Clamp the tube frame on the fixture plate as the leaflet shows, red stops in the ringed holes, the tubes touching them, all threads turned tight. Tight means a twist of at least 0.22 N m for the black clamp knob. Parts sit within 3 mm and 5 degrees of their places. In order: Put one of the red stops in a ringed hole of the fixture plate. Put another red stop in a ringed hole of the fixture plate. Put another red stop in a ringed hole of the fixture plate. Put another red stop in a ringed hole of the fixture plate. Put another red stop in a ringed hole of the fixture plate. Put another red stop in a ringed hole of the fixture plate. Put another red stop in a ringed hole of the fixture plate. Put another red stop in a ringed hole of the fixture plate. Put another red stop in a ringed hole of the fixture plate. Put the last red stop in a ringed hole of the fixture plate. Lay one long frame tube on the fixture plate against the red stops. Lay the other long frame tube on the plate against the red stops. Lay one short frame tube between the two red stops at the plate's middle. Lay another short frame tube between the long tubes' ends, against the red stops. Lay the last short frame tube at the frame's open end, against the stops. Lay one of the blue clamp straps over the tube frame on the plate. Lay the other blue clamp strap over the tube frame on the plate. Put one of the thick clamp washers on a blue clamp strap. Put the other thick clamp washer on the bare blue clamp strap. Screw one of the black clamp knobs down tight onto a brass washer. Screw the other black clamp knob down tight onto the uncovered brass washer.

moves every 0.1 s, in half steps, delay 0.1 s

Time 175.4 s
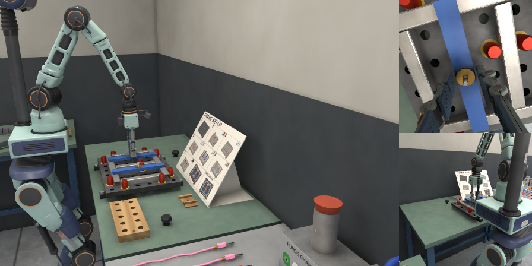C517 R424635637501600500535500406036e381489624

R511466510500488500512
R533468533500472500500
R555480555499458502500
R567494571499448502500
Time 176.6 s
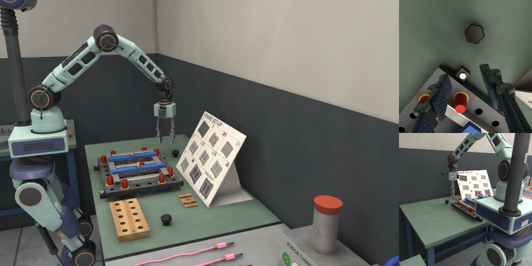C517 R461634676499600499598501481048e406509631

R543536543501462498500
R527532526502472496500
R513528514501482498500
R504516505501490498500
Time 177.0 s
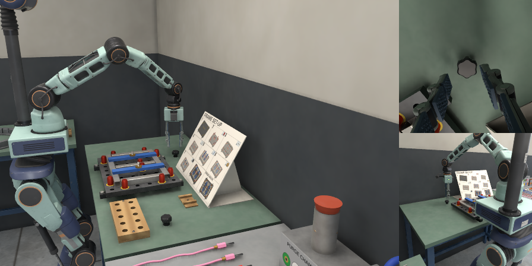C517 R470641684500600499600500507048e415522636

hold
hold
hold
R500514500
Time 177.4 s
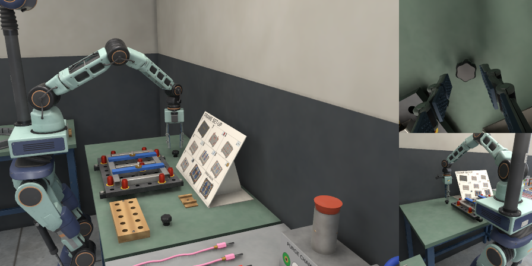C517 R470642684500600500599500510048e415523637

R500528500
R502530501
R502524501
R501518498
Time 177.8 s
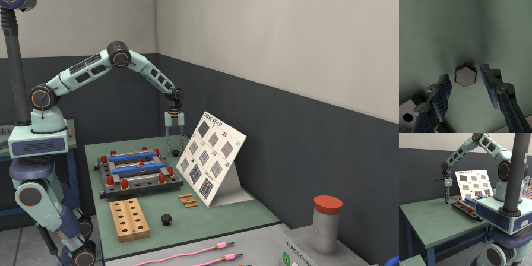C517 R470647684500600500600500510048e417526637

R501512498
R500510500
R500508500
hold
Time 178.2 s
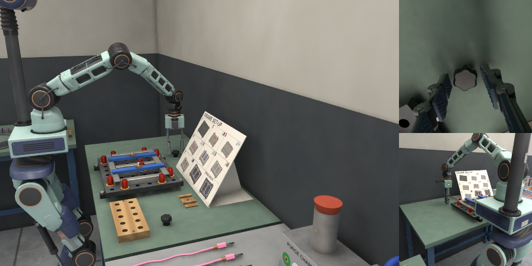C517 R470650684500600500600500510048e418527638

hold
R500500500500500500460
R500500500500500500460
R500500500500500500460
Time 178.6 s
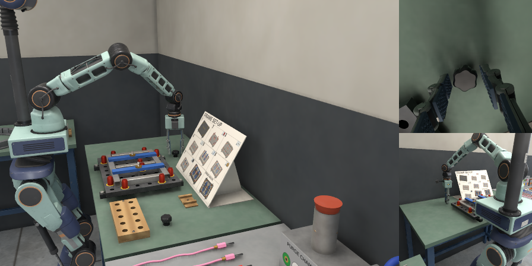C517 R470650684500600500600500510044e418528638

R500500500500500500461
hold
hold
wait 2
R498482499
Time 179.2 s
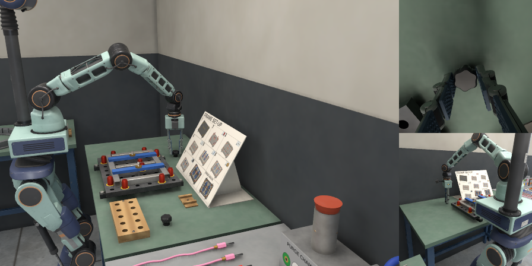C517 R470650684500600500600500510034e418528638

R496460498
R487442486500494500500
R474432473500484500500
R457434457502468501500
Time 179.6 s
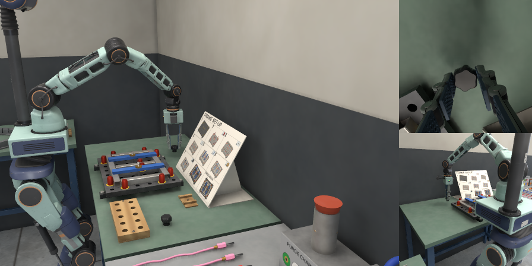C517 R468641682501600500599499513034e415522636

R445444445501458503500
R438454436499452502500
R436462433499452502500
R434470432499452502500e451456438
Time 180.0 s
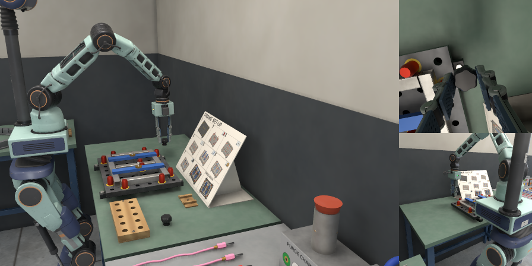C517 R456629670501600500590499544034e405507624

R432476431499452502500
R432478431499452502500
R432480431499452502500
R431484428499452502500
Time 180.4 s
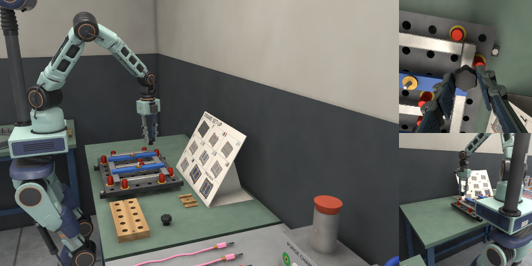C517 R441624654501600500567499574034e392497612

R434488432499454502500
R445492442499462502500
R458500455499470502500
R472508472499478502500
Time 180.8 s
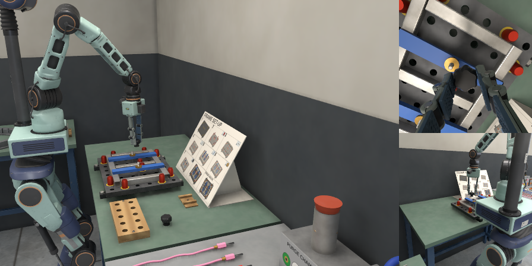C517 R427621641501600500541499591034e378490603

R482512482499486502500
R491508491499492502500
hold
hold
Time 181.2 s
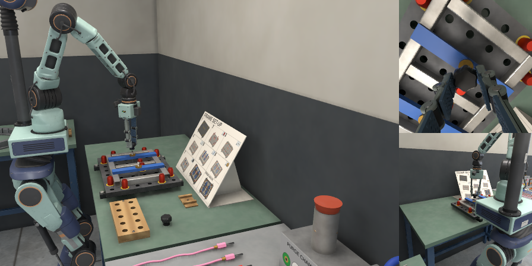C517 R424623637500600500532500595034e376489601

hold
R499506502
R499514502498502499500
R499516502
R502514501
